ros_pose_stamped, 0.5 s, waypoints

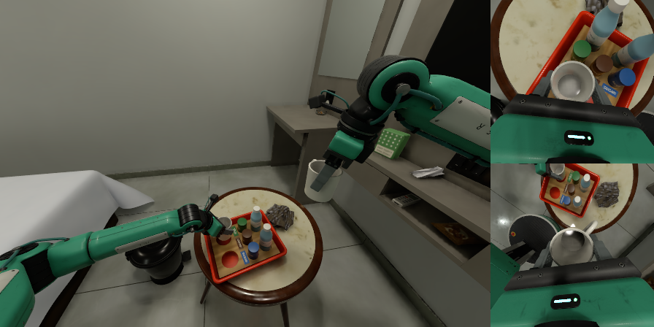R 456 -180 956, 14 21 -97, 82 -57 0, 70. L 603 88 582, 43 -46 -77, -73 -69 1, 70. Base. Head 0 32. Camera 144 0 1185, 85 0 -53, 0 -100 0
right_pose: {position: {x: 0.4561, y: -0.1802, z: 0.9555}, orientation: {x: -0.879, y: -0.460, z: -0.110, w: 0.060}}
right_gripper: {position: 0.0696}
left_pose: {position: {x: 0.6027, y: 0.0882, z: 0.5825}, orientation: {x: 0.866, y: -0.371, z: 0.307, w: 0.137}}
left_gripper: {position: 0.0699}
base: {forward: 0.0000, left: 0.0000, turn_left: 0.000}
head: {pan: -0.001, tilt: 0.551}

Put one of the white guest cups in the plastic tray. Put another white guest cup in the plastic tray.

right_pose: {position: {x: 0.4553, y: -0.1801, z: 0.9566}, orientation: {x: -0.879, y: -0.460, z: -0.111, w: 0.060}}
right_gripper: {position: 0.0596}
left_pose: {position: {x: 0.6047, y: 0.0942, z: 0.5645}, orientation: {x: 0.866, y: -0.371, z: 0.307, w: 0.137}}
left_gripper: {position: 0.0601}
base: {forward: 0.0002, left: -0.0002, turn_left: 0.001}
